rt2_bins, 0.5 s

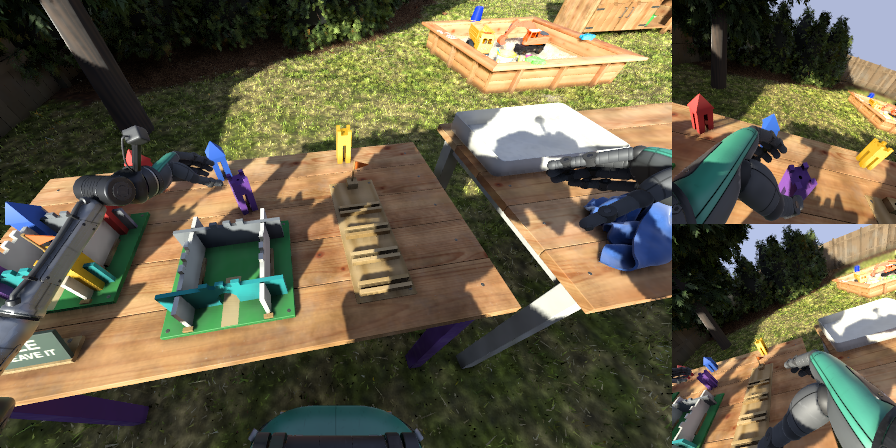R 417 -337 300, 14 81 -57, 98 -18 -1, 96, tips 15 -12 123, 21 106 124, 4 106 125, -13 107 122, -28 104 102. L 637 296 156, 43 -67 -61, -85 -53 -1, 62, tips 15 -8 124, 21 -85 125, 4 -85 125, -13 -86 122, -28 -88 109. Base. Head 0 41. Camera 147 0 549, 64 0 -77, 0 -100 0

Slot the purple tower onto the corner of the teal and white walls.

0 128 128 128 128 128 128 0 128 128 128 128 128 128 128 128 128 128 128 128 128 128 128 130 130 113 129 130 130 91 128 128 128 128 128 128 128 128 128 128 128 128 128 128 128 128 128 128 128 128
